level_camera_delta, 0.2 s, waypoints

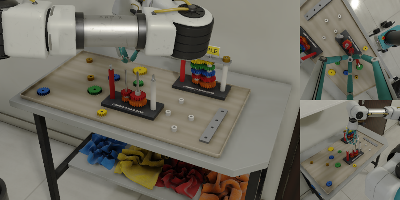R -68 549 1069, 0 100 0, -100 0 2, 13, tips 0 -12 199, 11 7 199, -12 7 199. Base. Camera 739, 0 55 83, 100 0 0

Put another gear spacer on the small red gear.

R492516502500500501488t500509497i487493495m513493495 B500500500
